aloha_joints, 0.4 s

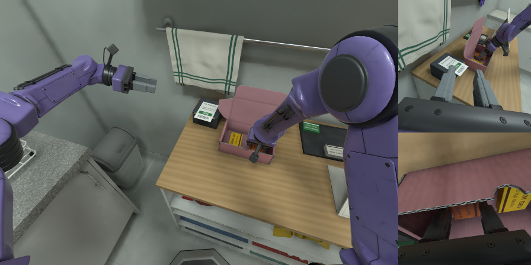R joints 141 -9 -3 115 -25 -6 55, 533 -265 877, 39 -15 -91, 37 93 0, 49. L joints 104 31 59 49 35 -90 113, 658 133 1089, 0 -95 -31, -100 -1 2, 33. Torso joints 728. Base. Camera 128 -5 1440, 65 -4 -76, -5 -100 0
[1.819, 0.546, 1.029, 0.850, 0.616, -1.576, 1.969, 0.35, 2.467, -0.163, -0.045, 2.000, -0.438, -0.097, 0.956, 0.52, 0.728, 0.000, 0.000, 0.000]

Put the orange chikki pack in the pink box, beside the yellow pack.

[1.818, 0.546, 1.030, 0.848, 0.617, -1.578, 1.969, 0.35, 2.455, -0.167, -0.047, 1.993, -0.438, -0.090, 0.955, 0.66, 0.728, 0.000, 0.000, 0.000]
